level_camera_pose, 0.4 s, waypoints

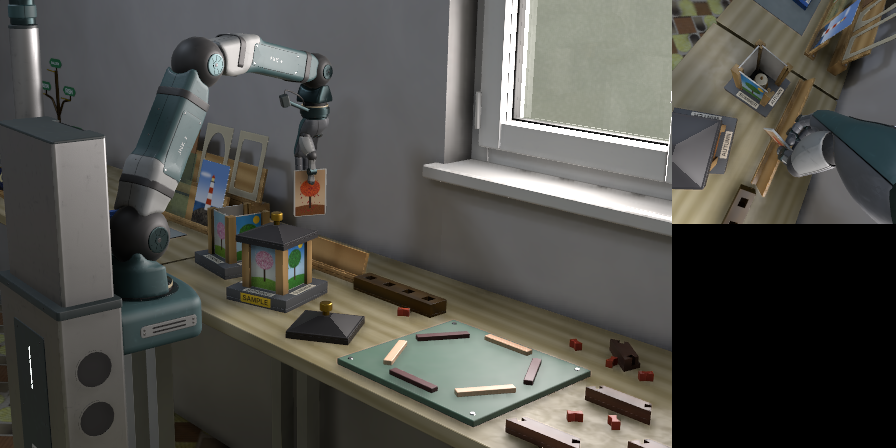R -43 494 2167, 26 80 -54, -34 60 72, 0, tips 20 59 115, 23 68 97, 5 70 104. Base. Camera 710, 0 26 96, 100 -1 0
R489623792526580446466560572000t500500500i500500500m500500500 B500500500

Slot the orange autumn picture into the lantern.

R481621799550580466435560546001t500504497i500499500m500499500
